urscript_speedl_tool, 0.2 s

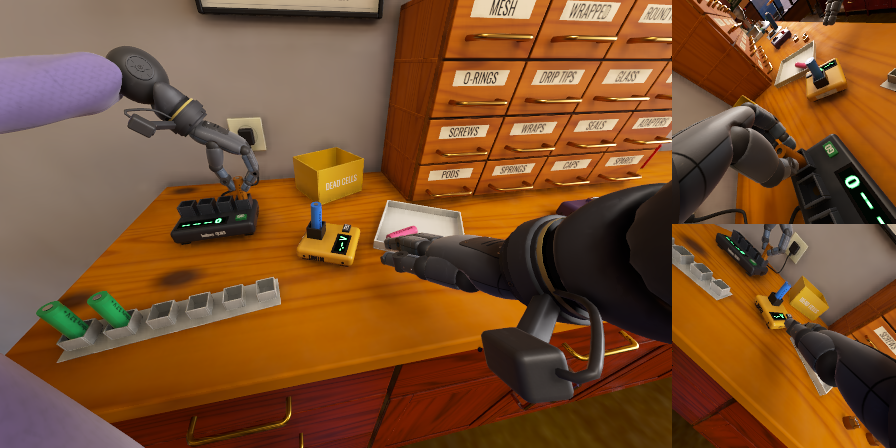R 108 221 152, -1 100 4, -28 -5 96, 26, tips 52 88 64, 26 130 85, 7 130 85. L -191 193 405, -1 100 1, -96 0 -27, 9, tips 16 -26 105, 26 -50 106, 7 -50 106. Camera 286, 0 58 81, 100 0 0

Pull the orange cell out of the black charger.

speedl(in_tool([0.000, 0.000, 0.000, 0.00, 0.00, 0.00]), a=5) # right
rq_move(177) # right
set_thumb([0.000, 0.000, 0.000]) # right
set_index([0.000, 0.000, 0.000]) # right
set_middle([0.000, 0.000, 0.000]) # right
speedl(in_tool([0.007, -0.003, -0.002, 0.00, 0.02, -1.34]), a=5) # left
rq_move(255) # left
set_thumb([0.000, 0.000, 0.000]) # left
set_index([0.000, 0.000, 0.000]) # left
set_middle([0.000, 0.000, 0.000]) # left
